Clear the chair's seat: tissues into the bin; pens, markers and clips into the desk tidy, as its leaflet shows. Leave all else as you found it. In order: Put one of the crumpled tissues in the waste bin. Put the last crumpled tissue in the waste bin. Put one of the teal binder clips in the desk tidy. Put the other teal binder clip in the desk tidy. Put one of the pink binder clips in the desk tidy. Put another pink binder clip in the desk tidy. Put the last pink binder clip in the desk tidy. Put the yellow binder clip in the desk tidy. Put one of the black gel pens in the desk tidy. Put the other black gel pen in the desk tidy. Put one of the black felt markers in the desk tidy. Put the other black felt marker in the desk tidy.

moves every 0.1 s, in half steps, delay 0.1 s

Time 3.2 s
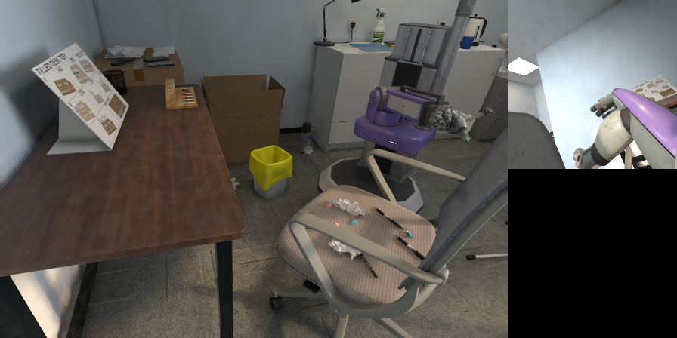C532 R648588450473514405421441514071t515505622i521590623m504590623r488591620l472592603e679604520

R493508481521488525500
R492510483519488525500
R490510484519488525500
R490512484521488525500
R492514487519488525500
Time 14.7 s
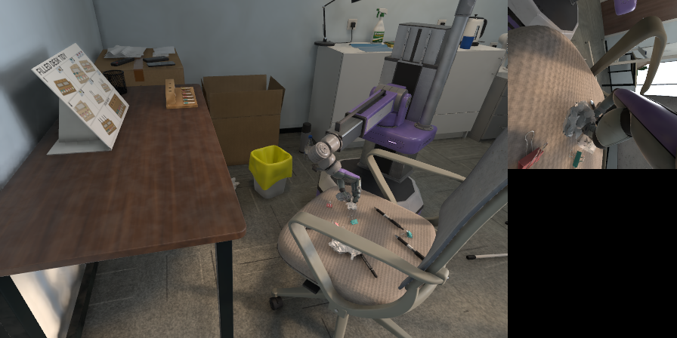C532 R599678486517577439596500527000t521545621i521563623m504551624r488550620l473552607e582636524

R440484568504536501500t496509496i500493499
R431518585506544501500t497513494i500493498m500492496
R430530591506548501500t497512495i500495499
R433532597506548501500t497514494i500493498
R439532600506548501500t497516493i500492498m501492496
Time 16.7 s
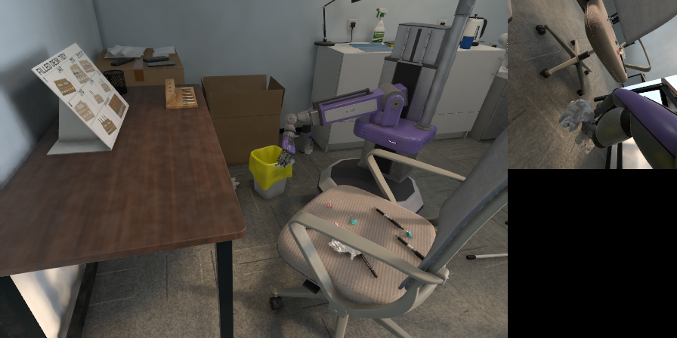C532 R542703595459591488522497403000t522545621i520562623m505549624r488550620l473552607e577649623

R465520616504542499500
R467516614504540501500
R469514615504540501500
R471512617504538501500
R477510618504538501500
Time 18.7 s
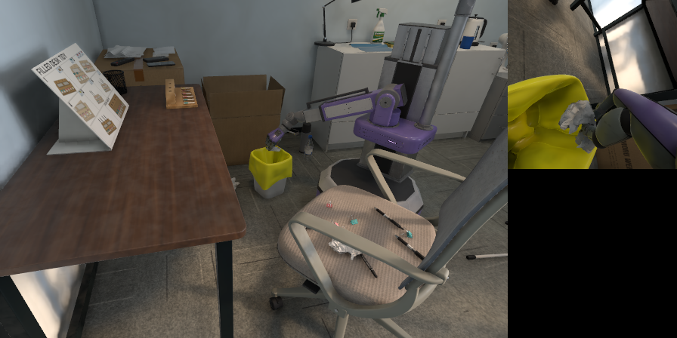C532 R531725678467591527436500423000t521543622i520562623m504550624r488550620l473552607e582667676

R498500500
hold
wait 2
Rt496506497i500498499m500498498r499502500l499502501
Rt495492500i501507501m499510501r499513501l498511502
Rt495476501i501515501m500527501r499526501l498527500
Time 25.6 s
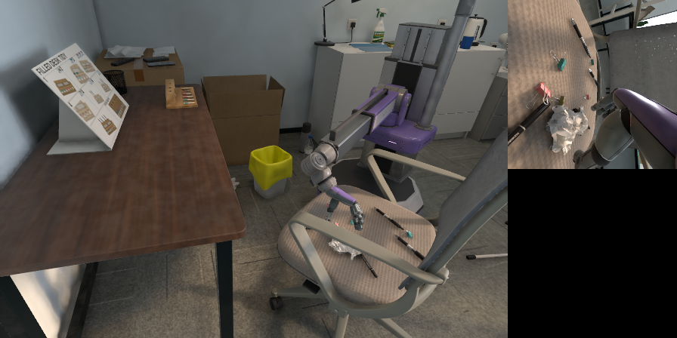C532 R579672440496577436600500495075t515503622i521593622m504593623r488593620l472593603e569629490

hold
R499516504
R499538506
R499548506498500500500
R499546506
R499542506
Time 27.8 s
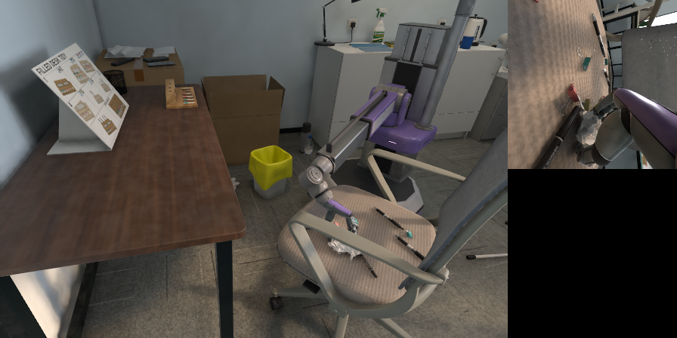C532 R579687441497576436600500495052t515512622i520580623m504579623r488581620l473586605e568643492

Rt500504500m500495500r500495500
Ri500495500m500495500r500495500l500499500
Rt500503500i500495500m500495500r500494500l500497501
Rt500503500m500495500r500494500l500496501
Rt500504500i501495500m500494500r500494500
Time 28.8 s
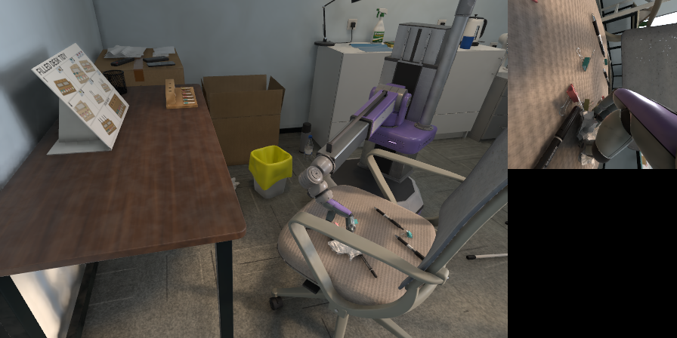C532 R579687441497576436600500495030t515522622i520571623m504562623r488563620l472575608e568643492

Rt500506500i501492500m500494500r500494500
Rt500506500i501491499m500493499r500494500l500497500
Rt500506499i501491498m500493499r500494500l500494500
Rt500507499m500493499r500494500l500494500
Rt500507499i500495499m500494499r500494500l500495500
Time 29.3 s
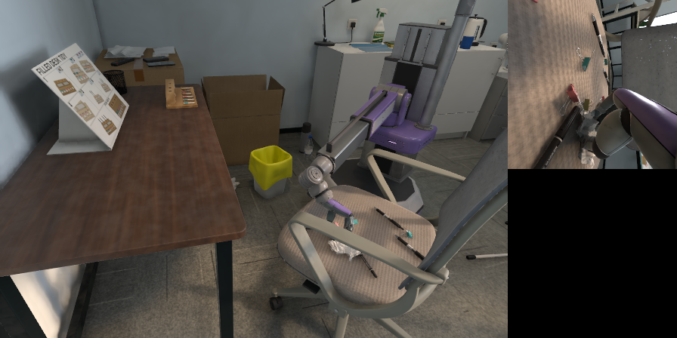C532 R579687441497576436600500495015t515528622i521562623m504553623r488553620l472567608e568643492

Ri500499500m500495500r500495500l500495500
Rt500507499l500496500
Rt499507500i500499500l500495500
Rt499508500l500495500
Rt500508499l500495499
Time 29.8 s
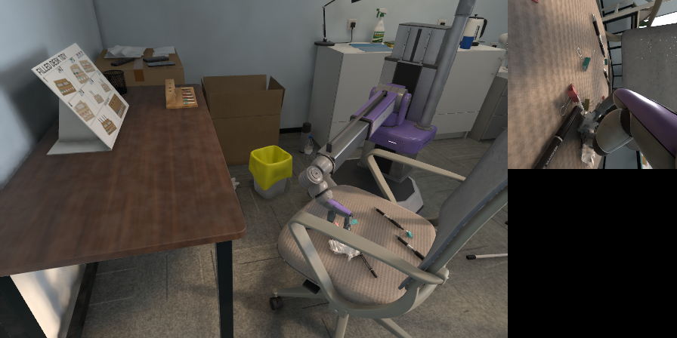C532 R579687441497576436600500495008t515533623i521561622m504550625r488548620l472559608e568643492

Rt500510498i500496499l500495499
R500500500t500504498i500495499
Ri500496499m500496498l500499500
Ri500498500
Ri500495499
Rl500498500
Rl500496499
Ri500496499
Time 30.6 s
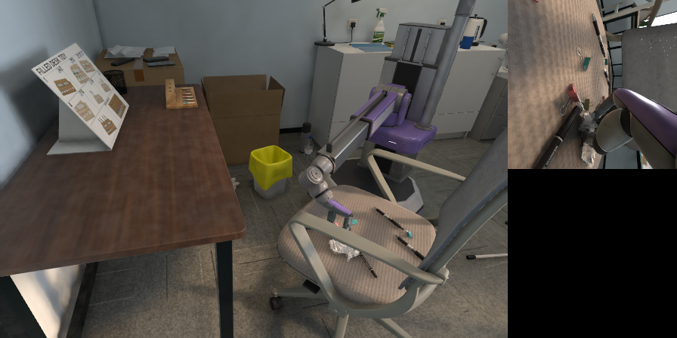C532 R579687441497576436600500495005t515534623i521558622m503550624r488548620l472554607e569643492

Ri500496499
Ri500496499
Ri500496499
Ri500496499
Ri500496499
Ri500496499
Ri500496499
Ri500496499
Ri500495499
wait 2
Rt500505499i500495499
hold
Rt500510497i499497499m501496498
Rt502519493i499493497m501494497
Rt503527489i499489496m501492496
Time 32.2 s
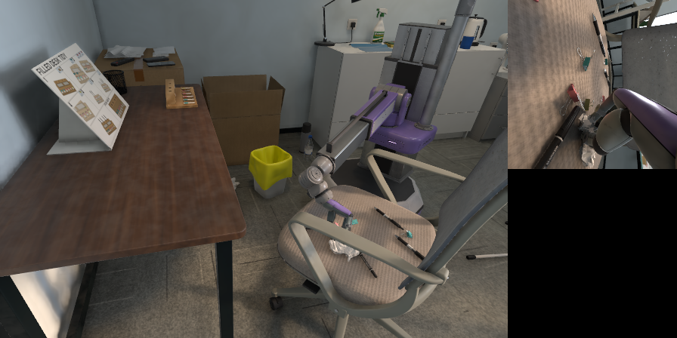C532 R579687441497576436600500495003t515533623i521553620m504549624r488548620l472550606e569643492

Rt503528488i499487495m501491495
hold
hold
R500484502t502527488
R500458502
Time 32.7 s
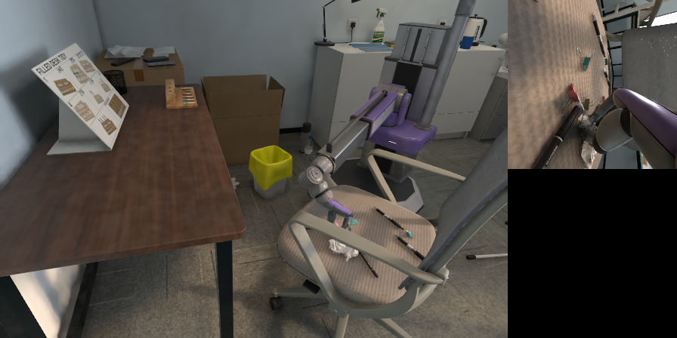C532 R579687441497576436600500495000t516535623i522552620m503549623r488548620l472550606e569643492

R495434509500502498500t501524490i498489496m501493497
R484420524500506498500t500517494i498492497m501495498
R468440550502512498500t500515495i499494498
R452480582504520499500
R443508599504524499500t500518493i499492497
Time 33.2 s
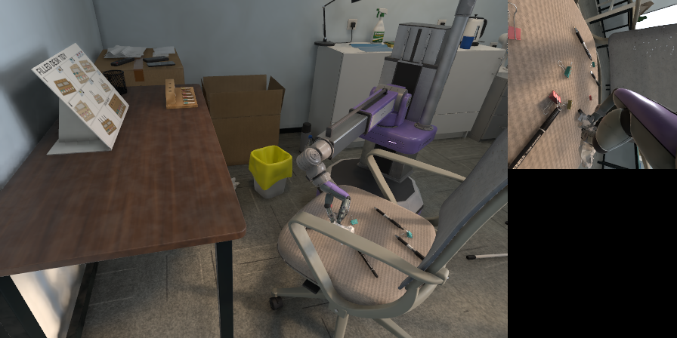C532 R574672449493578437599499488002t516534623i522552620m503549624r488548620l472550606e567630498

R444520605504526499500t501521492i499491497m501494497
R450522606505526497500t501523491i499490496m501493496
R454522606505526497500t502525490i499489496m501492496
R458522609505526497500t502527488i498487495
R463522612505526497500t502527487
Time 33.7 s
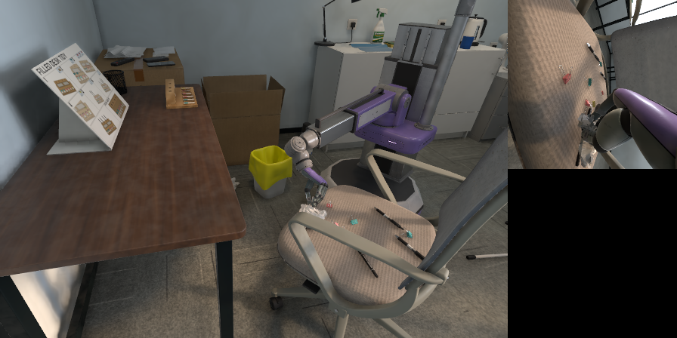C532 R559678478480580443593497464000t516535623i523553621m502549624r488548620l472550606e562633526

R467520612504528499500
R471520613504528499500i497487494
R477520614507528497500
R479520614507528497500
R481520614505530497500t501526488i502484494
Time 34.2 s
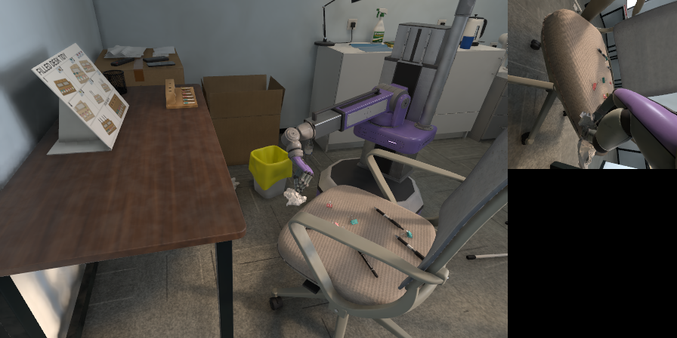C532 R551684509469583453581496441000t517537622i517555621m502549624r488548620l472550606e563637556

R479522614505532495500
R475522614505532495500
R470522611505532497500
R468522609505532497500
R468524609505532495500
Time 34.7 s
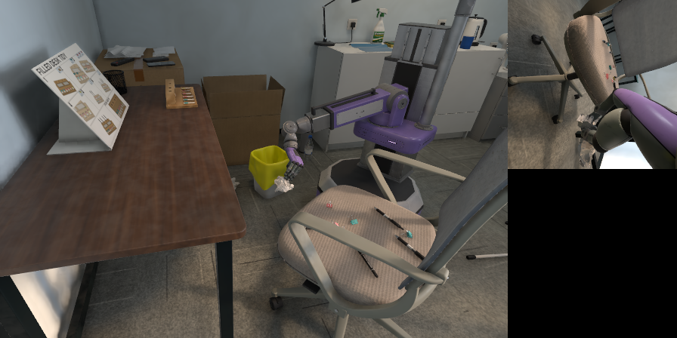C532 R544690541461586466559495420000t517536623i525552620m502549624r488548620l472550606e567641583

R472524611505534495500i495488495
R476524612505534495500
R480524612505534497500i497487494
R483524615505534497500m503492496
R489522614505534495500
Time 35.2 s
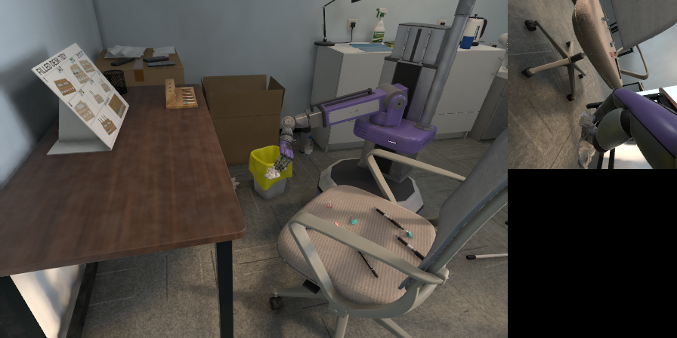C532 R537697572457588481531495405000t517537623i517554620m502548624r488547620l472550606e570646607

R493522616505536495500
R491520616505536497500
R487520615505534497500
R481518614505534497500
R477516614502534498500
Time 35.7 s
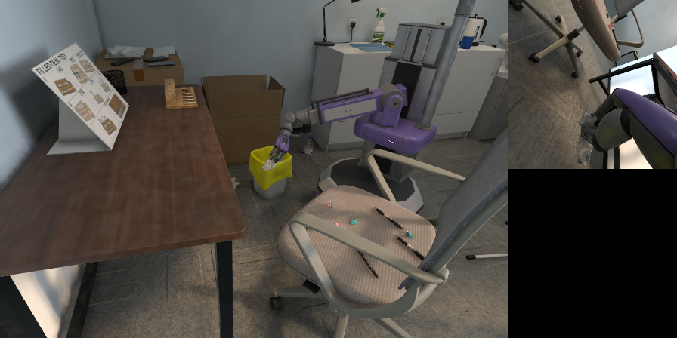C532 R534703604457590497499497400000t518536623i517553620m505549624r488547620l472550606e576649628

R477514616502534498500
R477514616504532499500
R481512614504532501500
R485512615504532501500
R491512618504532501500
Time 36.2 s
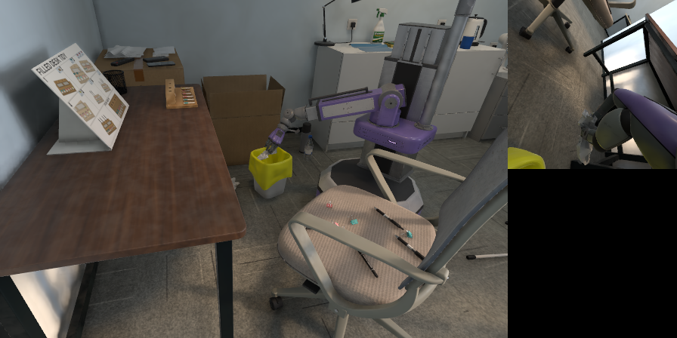C532 R529707636460591511469498405000t518536623i517553620m505549624r488547620l472550606e577652648

R497514619502532498500
R501514617502530498500
R505516618504530501500
R509528604504528501500
R512546585502524500500
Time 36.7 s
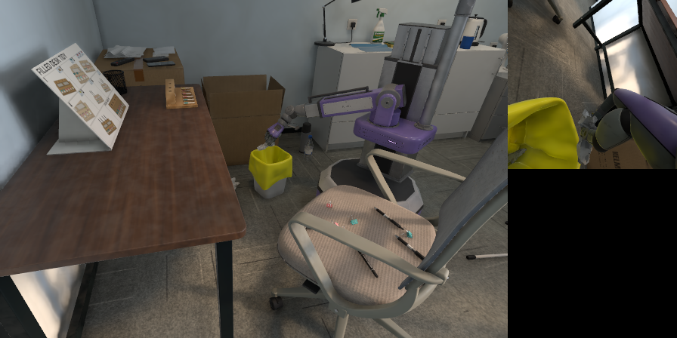C532 R530712668465591523443499418000t518536623i517553620m505549624r488547620l472550606e580656668

R508556554502514500500
R503556523
R499538504502502498500
R500516498t500524490i503487496m499492496
R500502498t499517494i503491497m499494497
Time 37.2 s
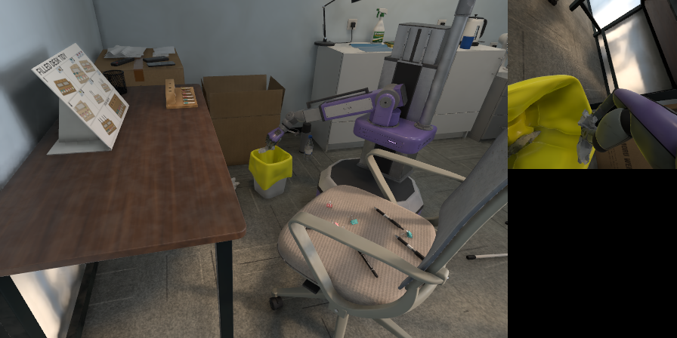C532 R531724678467591527436500423000t518536623i518553620m505549624r488547620l472550606e582667676

Rt498514495i502491497m500495497
hold
Rt499516494
hold
R498500498
hold
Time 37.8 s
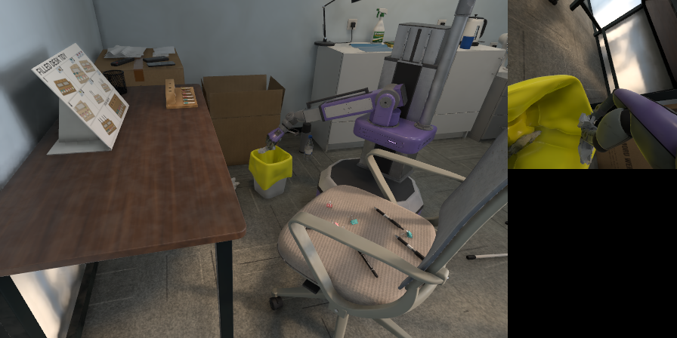C532 R531724678468591527436500423001t516535624i522553621m504550624r488547620l472550606e582667676

hold
Rl501499500
Rt500512496i499496499m500499499r499504501l499502501
Rt499497498i500511502m499510501r498519503l497515502
Rt499481499i499521503m499527500r499529501l498528501
Rt499477499i499523502m500529499r500525499l500526500
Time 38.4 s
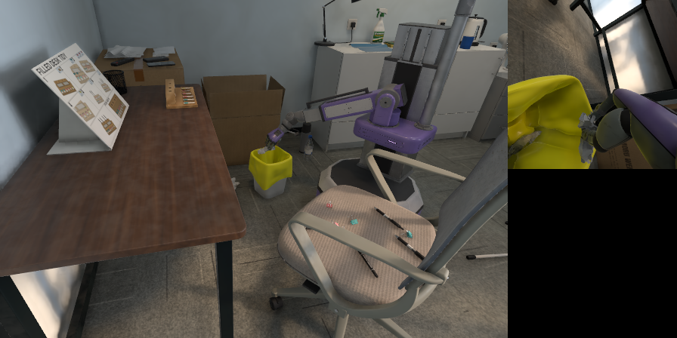C532 R531725678468591527436500423005t516535623i522556621m504554625r487554621l471555607e582667676

Rt500481499i499516500m500521498r502514498l502518498
Rt500491499i500511499r501507498l502509498
Rr500506499l501505499
Rr500504499
Ri500501500
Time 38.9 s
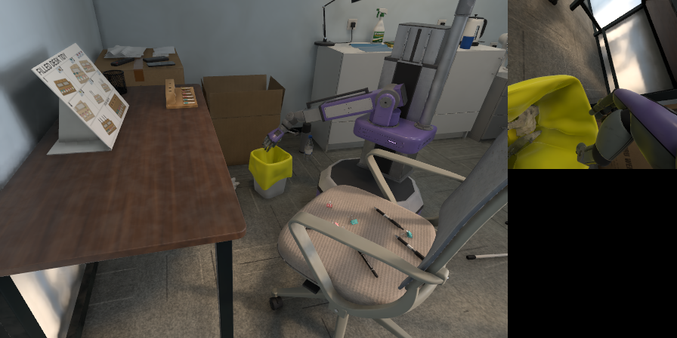C532 R531725678468591527436500423056t515512622i521582623m504583623r487581620l472584606e582667676

hold
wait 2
R500498498
R500492498e500492500
R500480500e500482500
R500468500e502470500
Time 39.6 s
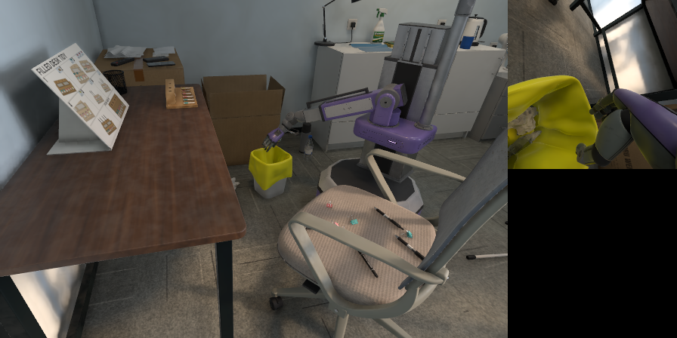C532 R531724677468591527436500423057t515512622i521583623m504583623r488583619l472584606e582666676

R500458500e502460500
R500448500e502452500
R500448500e502452500
R500456500e502458500
R500458498e500458500
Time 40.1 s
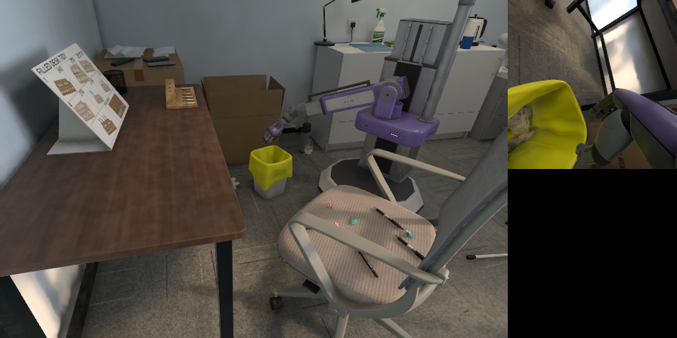C532 R531712678467591527436500423057t515512622i521583623m504583623r488583619l472584606e582655676

R500456498e502458500
R500458500e502460500
R500458500e502460502
R500458500e502460500
R500456500e502458500
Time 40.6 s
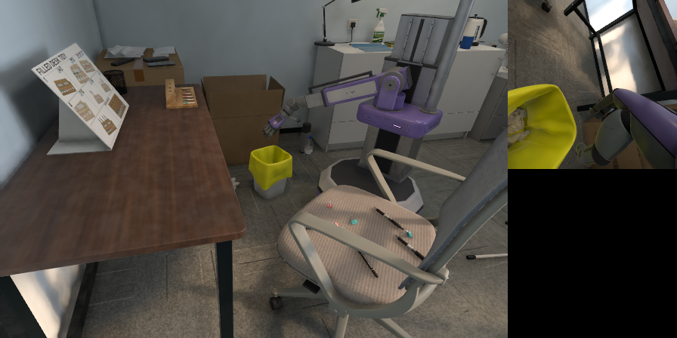C532 R531701678468591527436500423057t515512622i521583623m504583623r488583619l472584606e582643676

R500456500e502458500
R500454498e502456500
R500456498e502456500
R500458500e502458500
R500464500e502466500
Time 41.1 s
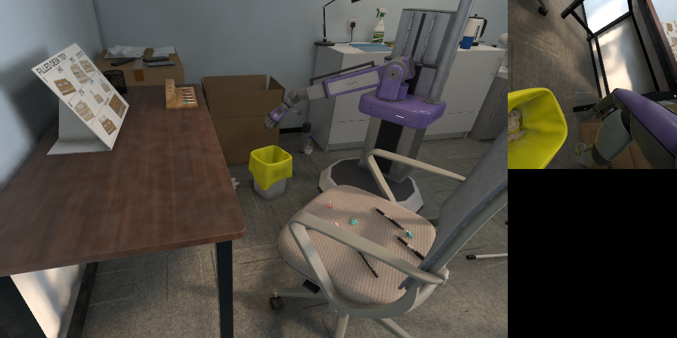C532 R531689678468591527436500423057t515512622i521583623m504583623r488583619l472584606e582631676

R500476500
R500488500e502490502
hold
hold
hold
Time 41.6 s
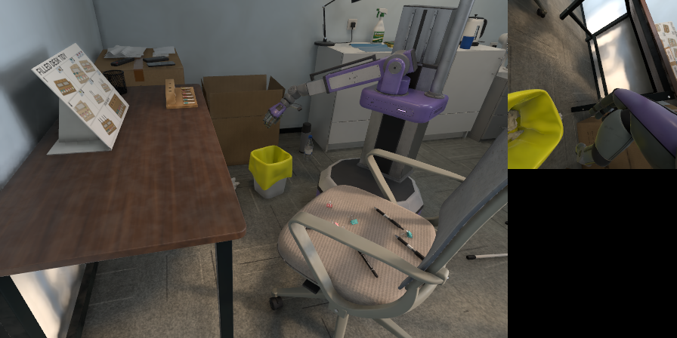C532 R531683678468591527436500423057t515512622i521583623m504583623r488583619l472584606e582626676

R500498498 B502498499
B510493494
B522485488
R498502500500500500500 B533477482
B540471478
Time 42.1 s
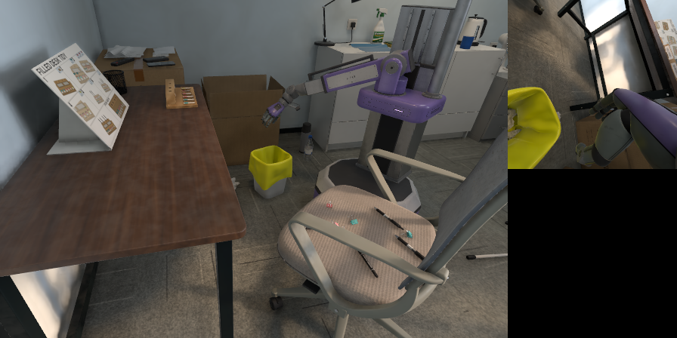C532 R527683680468591527435500424057t515512622i521583623m504583623r488583619l472584606e577626676

B544467475
B546466474
B544467475
B538472478
B529478483
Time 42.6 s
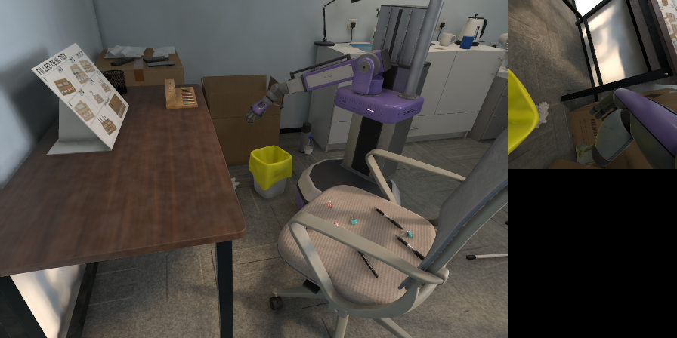C532 R503684691471591530428500431057t515512622i521583623m504583623r488583619l472584606e553626683

B519486489
hold
hold
hold
hold
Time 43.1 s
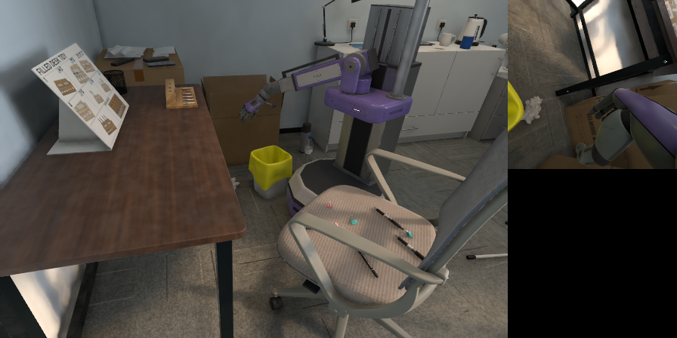C532 R494684696472591531425500433057t515512622i521583623m504583623r488583619l472584606e544626686

hold
hold
E503500
E521500
E551500
E582500
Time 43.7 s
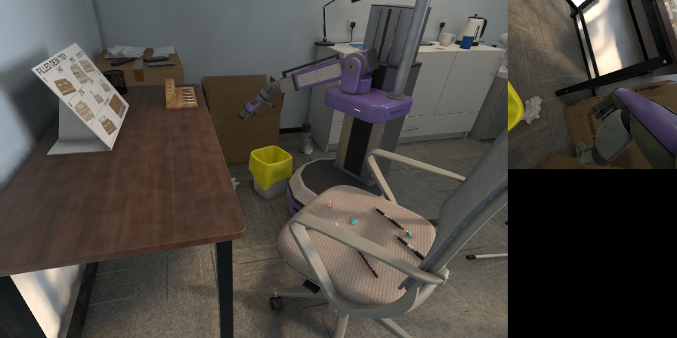C532 R494684696472591531426500433057t515512622i521583623m504583623r488583619l472584606e544626686

E598500
E593500
E568500
hold
hold
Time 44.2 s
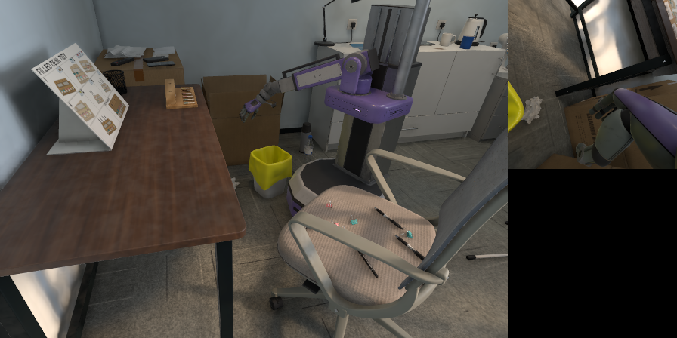C532 R494684696472591531426500433057t515512622i521583623m504583623r488583619l472584606e544626686

hold
hold
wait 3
Ri500501500m500499499
Rt500494501i499507499m500490498r500494499l501499500
Rt500487501i497514497m501473488r500479494l503484501
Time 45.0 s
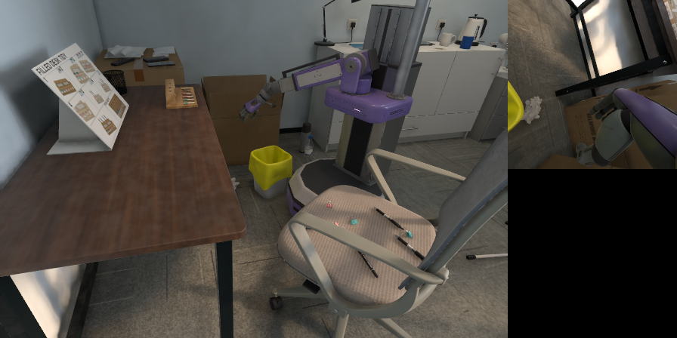C532 R494684696472591531426500433057t515512622i521584623m504582623r488583619l472584606e544626686

Rt500482500i495517496m502462475r502458476l505466493
Rt500484499i496513496m502467469r503460467l508456475
Rr503473468l507467469
Rm501493489
Rt500499500m500497495l502496489
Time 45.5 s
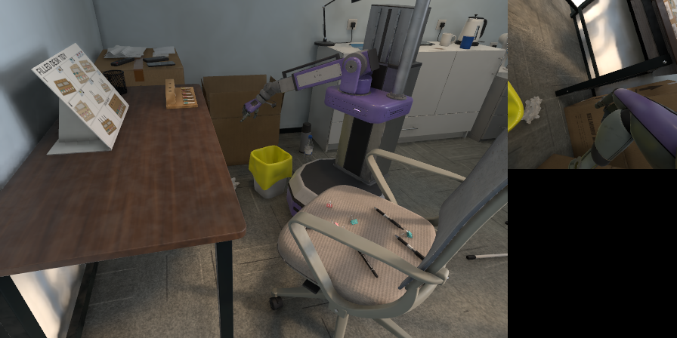C532 R494684696472591531425500433065t515490622i516603619m506538590r491533583l480535581e544626686

Rt500501500r500499497l502498492
R497500482497500498500t500505500i500497501
R492502454489502496500t500508500i500493502r500500499
R490502425482504492500t500510500i500491503
R490504402476504486500t500511500i500491502
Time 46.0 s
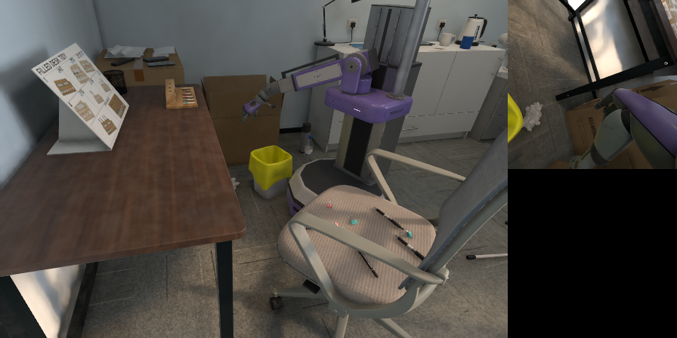C532 R493684689474593526425498434056t515496622i516599620m506536587r491531578l481532571e543626683

R494504388473504482500t500511500i499492502
R498502381473506482500t500511500i499492501
R502502381473506482500t500509500i500492501
R507502381473506479500t500507500i500491501
R513500383475506476500t500505500i500490501
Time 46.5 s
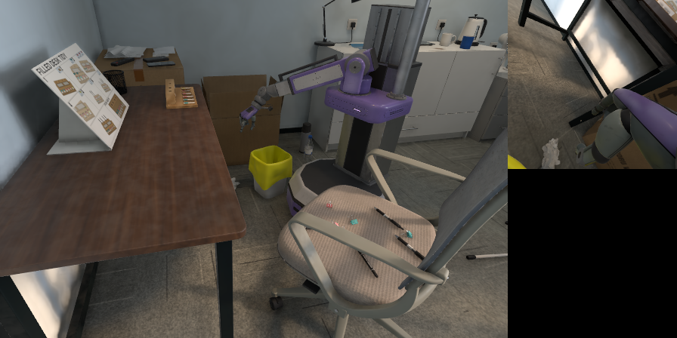C532 R493685657491599505421496439033t515512622i515585623m506536587r491531578l481532571e538625666

R519500379476506474500t500504500i500490500
R525500382476508474500t500504500i500490500
R529498383478508474500t500505500
R533496387480508470500t500507500i500493500
R539496389481510468500t500507500i500493500
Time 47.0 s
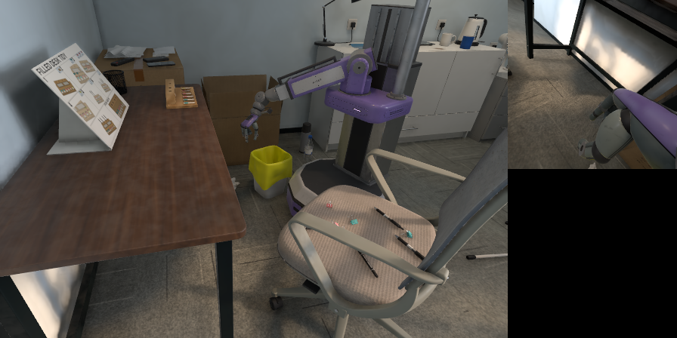C532 R500685624515598484416504445019t515520622i515571623m506536587r491531578l481532571e535625646

R545494387484512468500t500507500i500493499
R547494388487512467500t500508500i500495499
R546492390489512463500t500502499
R546490390490512462500t500507497i501492498m501499498r500499497l501500498
R544486389493514461500t500502500i500503501m500501500r500500499l501500500
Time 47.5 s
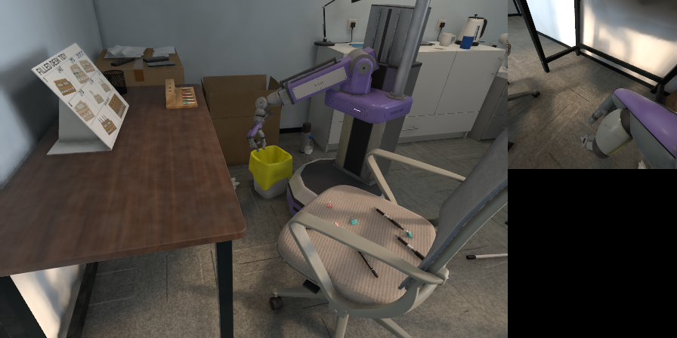C532 R513683593542586470415526453005t515529622i516562622m506536587r491531578l481532571e536624625

R544484389496516463500t499502501m500501501r500500501
R546484390501516463500t499501501i499504501r500500501
R550484390504516461500i500498500
R553486394506518462500t501507498i501493499m500499499r500500499l501500499
R559486395511520462500t502516495i502485496m500498496r500499496l501500497
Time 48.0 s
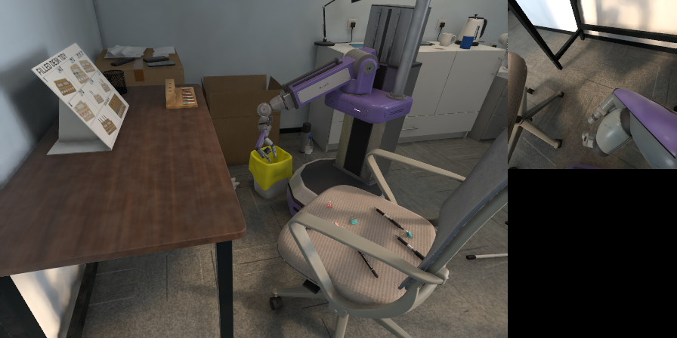C532 R527679563565567463424555466002t514533622i516563622m506536587r491531578l482532570e537621601

R567486398514520464500t500499501i500501500m501500500r500500499l501501501
R571486402516520465500m500501501r500500501
R573488403520522465500m500501502l500501502
R572490401524522467500
R567492398526522471500
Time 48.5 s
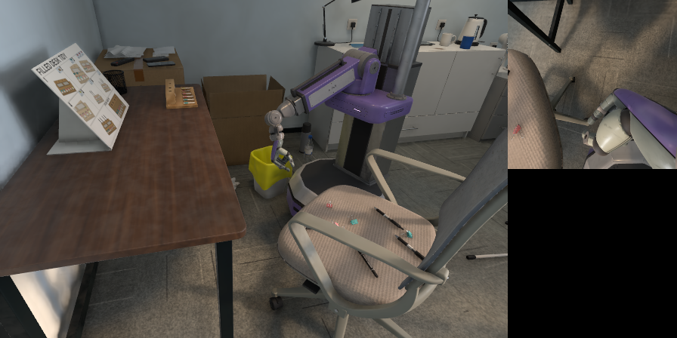C532 R546675535576551459442581491001t515534622i516562622m506536587r491531578l481532570e544619576

R558494393529524475500
R555494391530524480500
R557494390531524483500
R563494396530524488500
R569494397531526490500
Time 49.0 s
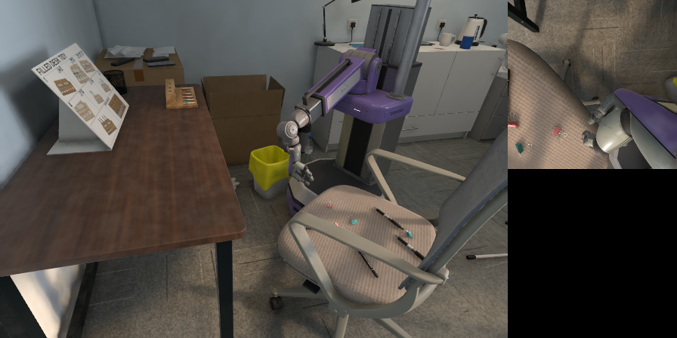C532 R562674506576548456460588527001t515533622i516562622m506536587r491531578l481533570e552617545

R574494404529526494500
R579492407530524497500
R585492413529524498500
R585496422527524502500
R569508441518516501500
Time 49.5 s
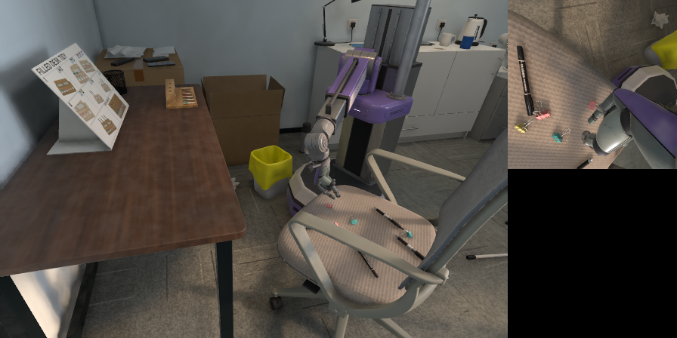C532 R584673481567559455473576559001t515533622i516562622m506536587r491531578l481533570e569614514

R547526463509508501500
R524526482
R508512493
hold
hold
